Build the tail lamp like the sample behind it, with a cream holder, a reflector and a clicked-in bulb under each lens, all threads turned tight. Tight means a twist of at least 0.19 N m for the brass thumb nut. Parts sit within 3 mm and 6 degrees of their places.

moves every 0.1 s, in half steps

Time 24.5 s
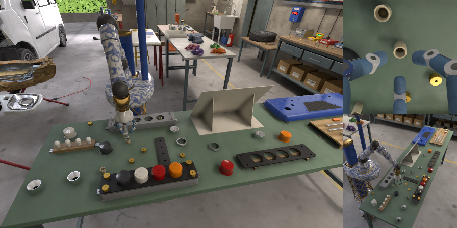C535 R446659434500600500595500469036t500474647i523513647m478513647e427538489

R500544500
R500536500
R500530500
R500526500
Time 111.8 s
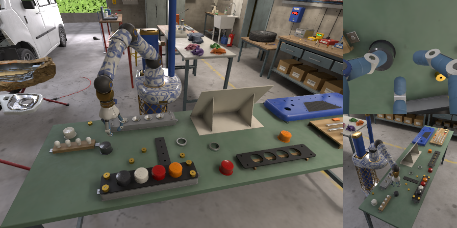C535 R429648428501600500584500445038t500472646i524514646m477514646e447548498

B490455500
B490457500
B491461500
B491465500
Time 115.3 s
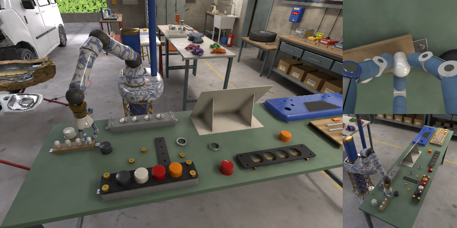C535 R397664428500600500584500445021t500482647i517510647m484509647e411555494

Rt500518489i477486484m524486484
Rt500520489i475485483m526486482
hold
hold
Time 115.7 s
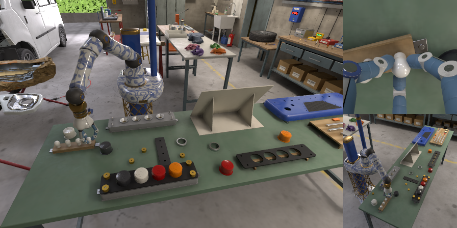C535 R397664428500600500584500445018t500484646i515509646m485508646e411555494

R500484500i476485484
R501464501
R508440506
R521426513
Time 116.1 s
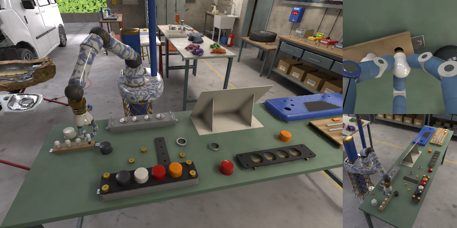C535 R397657428500600499584500445018t500484646i515509646m485508646e413551497

R546436530501496499500
R572456544501492499500
R587478552501492501500
R593494554501492501500
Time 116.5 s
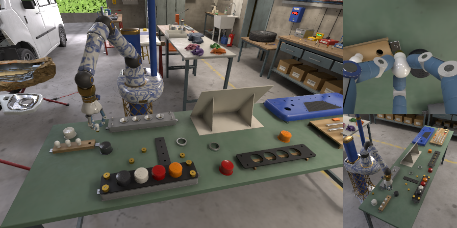C535 R411647437500600499586500448018t500484646i515509646m485508646e420540505

R592500556501492499500
R592500556501492499500
R592500556501492499500
R593500554501492499500
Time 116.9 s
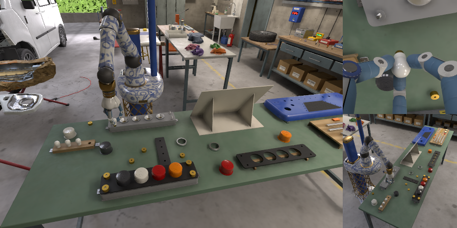C535 R430647448499600499589500454018t500484646i515509646m485508646e428533512

R590500554501492499500
R592500556501492499500
R593500554501492499500
R593500554501492499500
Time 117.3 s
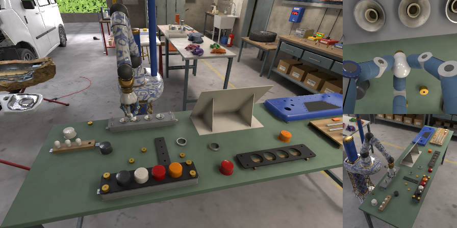C535 R450647460499600500591500459018t500484646i515509646m485508646e436528518

R590500554501492499500
R592500556501492499500
R592498556500492500500
R590500554500492500500
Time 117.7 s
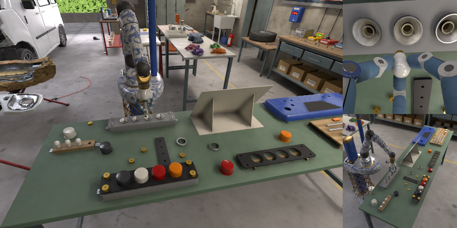C535 R469647472499600500593501464018t500484646i515509646m485508646e444526523

R587500552501492499500
R576502546501494499500
R554512531501496499500
R530520519
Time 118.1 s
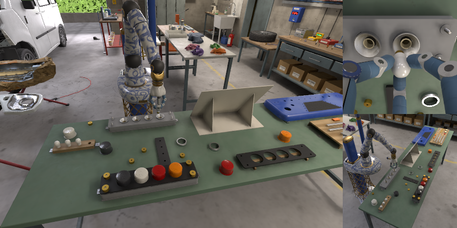C535 R485648481499600500595501469018t500484646i515509646m485508646e450526524

R511514506
Ri477484484m526488483
hold
hold
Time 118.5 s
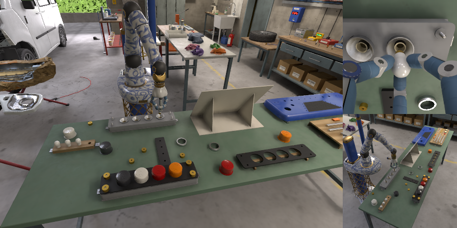C535 R487650482500600500595500469018t500484646i516509646m486509646e451526523

R500500500
R500502500499500499500
R499510499497500494500
R497518500496500493500
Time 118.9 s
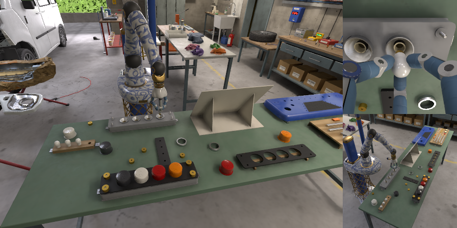C535 R487651482502600499595498468018t500484646i516509646m486509646e450527523

R497524500496500493500
R500526500497500494500
R499524499
R499520501
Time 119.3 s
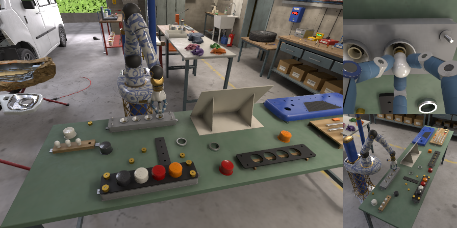C535 R486656482505600497595494469018t500484646i516509646m486509646e451528520

R500516500
R500514500
R500510500
hold
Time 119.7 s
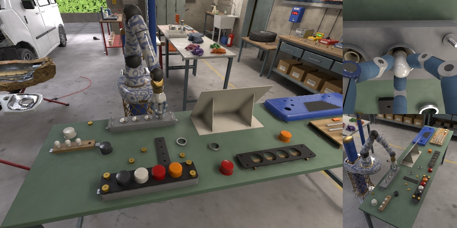C535 R486659482505600497595494468018t500484646i516509646m486509646e452529518

hold
Ri476485484m524487484
hold
R500502500
R500504500
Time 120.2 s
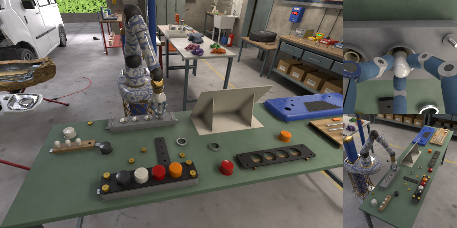C535 R486659482505600497595494468018t500484646i516509646m485508646e452529518

R500506500
R500506500
R500508500
R500512500
R500514500
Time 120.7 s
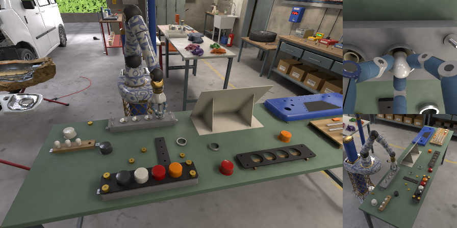C535 R486660482505600497595494469018t500484646i516509645m485508646e452530517

R500514500
R500514500i476486484m524486484
hold
hold
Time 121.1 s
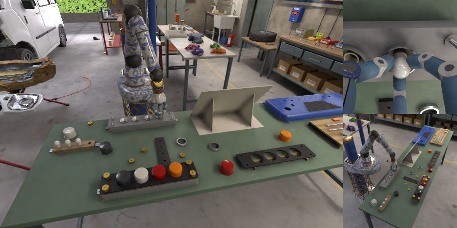C535 R486660482505600497595494469018t500484646i515509645m485508645e452530517

R500506500
R500500500
R500496500
R500490500
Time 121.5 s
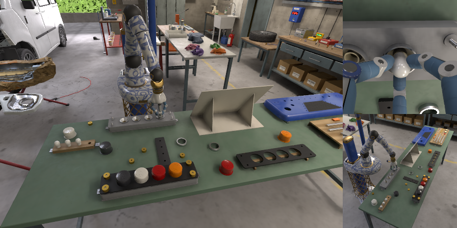C535 R486660482505600497595494469018t500484646i516509645m485508646e452530517

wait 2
R500494500t500515492i481489489m519489488
Rt500505498i493496497m507496497
R500496500t500499500i501500500m499500500
Rt500499500i501501500m499501500
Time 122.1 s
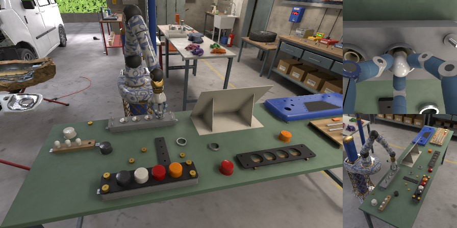C535 R486659482505600497595494469021t500482646i517509646m484508647e452530518

Rt500499499i501501499m499501499
Rt500499499i501501499m499501499
Rt500497500i502502500m497502500
Ri502501500
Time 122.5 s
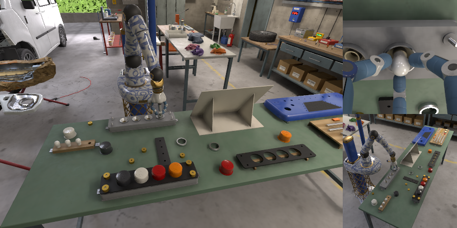C535 R486659482505600497595494469026t500479646i519511646m482510646e452529518

R500498500
R500484500t500498500m498501500
R497466500i501501501m499501500
R487446496
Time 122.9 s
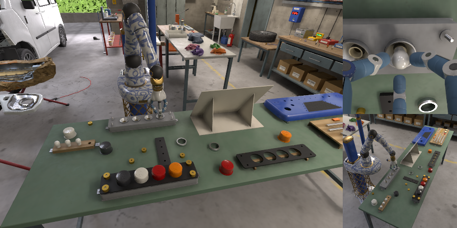C535 R486654482505600497595494469030t500477646i520512646m480511646e450528520

R472434486t500496501i503502501m497502501
R444450468500504500500t500496500i503502500m496502500
R421476457501506501500m497502500
R410494448501508501500
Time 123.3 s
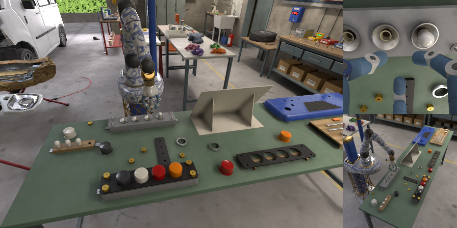C535 R473645475505600497594494466038t500473646i523514646m477513646e443524526

R407500448501508501500
R404500448500508503500
R404498448500506503500
R407500448500506503500
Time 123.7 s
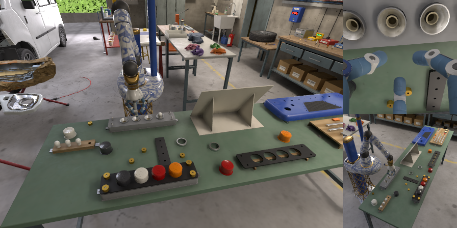C535 R453645464504600498592495461038t500473646i523514646m476514646e436526522

R408500450501508504500
R408500450501508504500
R406500450500506503500
R406500450500506503500
